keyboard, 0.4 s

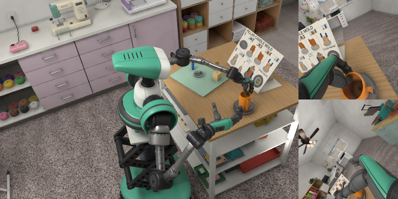R 228 914 900, 31 -8 95, 95 4 -30, 96, tips 15 -12 123, 21 106 124, 4 106 125, -13 107 122, -28 104 102. L 471 1257 1339, 12 98 -19, -83 -1 -56, 0, tips 15 -38 124, 24 -53 125, 6 -52 125, -10 -43 56, -22 -42 51. Base. Camera 1369, -9 67 74, 99 14 0

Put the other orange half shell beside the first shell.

L> a1 r29 z10 thumb 0 6 0 index 0 -8 0 middle 0 -8 0 ring 0 0 1
